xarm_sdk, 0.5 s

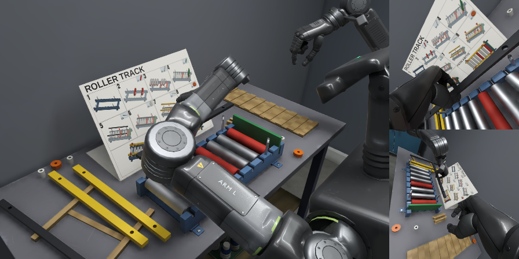R 447 -349 283, 11 14 -98, 63 75 18, 9, tips 15 30 124, 16 64 126, 6 43 74, -10 40 66, -21 39 60. L 571 20 149, 0 24 -97, -100 1 0, 5, tips 16 -32 124, 16 -59 126, 6 -45 63, -10 -43 56, -22 -42 51. Base. Camera 1 607 693, 57 -60 -56, -72 -70 2
right.set_servo_cartesian([446.6, -349.5, 283.1, 169.8, -0.1, 140.0])
right.set_gripper_position(76)
right.move_thumb(15.2, 29.8, 124.3)
right.move_index(15.8, 63.8, 126.0)
right.move_middle(6.2, 43.1, 74.2)
right.move_ring(-9.7, 40.1, 65.9)
right.move_little(-21.5, 39.1, 59.5)
left.set_servo_cartesian([570.9, 20.3, 148.8, 180.0, 14.1, -90.5])
left.set_gripper_position(48)
left.move_thumb(16.1, -31.8, 124.2)
left.move_index(16.4, -59.3, 125.6)
left.move_middle(6.5, -45.2, 62.7)
left.move_ring(-10.4, -43.1, 55.6)
left.move_little(-22.0, -41.8, 51.0)
base.move(0.0, 0.0, 0.0)

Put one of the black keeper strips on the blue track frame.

right.set_servo_cartesian([446.6, -349.3, 283.1, 169.8, -0.1, 140.0])
right.set_gripper_position(80)
right.move_thumb(15.2, 29.9, 124.3)
right.move_index(15.7, 63.7, 126.0)
right.move_middle(6.1, 43.2, 73.9)
right.move_ring(-9.7, 39.6, 65.6)
right.move_little(-21.3, 39.1, 59.3)
left.set_servo_cartesian([566.6, 21.3, 128.0, 179.9, 14.9, -90.5])
left.set_gripper_position(0)
left.move_thumb(17.4, -47.4, 119.1)
left.move_index(18.6, -43.6, 119.7)
left.move_middle(6.4, -44.7, 62.9)
left.move_ring(-10.1, -42.6, 55.8)
left.move_little(-21.3, -40.9, 51.7)
